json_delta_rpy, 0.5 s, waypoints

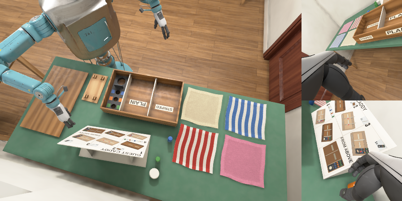R 509 -422 149, -2 -4 -100, 98 -18 -1, 44, tips 15 17 125, 22 77 125, 4 76 125. L 364 363 180, 0 0 -100, -100 0 0, 96, tips 15 12 123, 21 -106 124, 4 -106 125. Base. Camera 1021 -186 1063, -32 20 -93, 61 79 -4

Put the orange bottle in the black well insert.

{"right": {"position": {"x": 49.2, "y": -98.2, "z": -36.4}, "rotation": {"roll": 2.5, "pitch": -1.1, "yaw": 5.2}, "grip": 0.47, "thumb": {"thumb_x": 0.0, "thumb_y": -1.0, "thumb_z": 0.0}, "index": {"index_x": 0.0, "index_y": 0.1, "index_z": 0.0}, "middle": {"middle_x": 0.0, "middle_y": 1.0, "middle_z": 0.0}}}
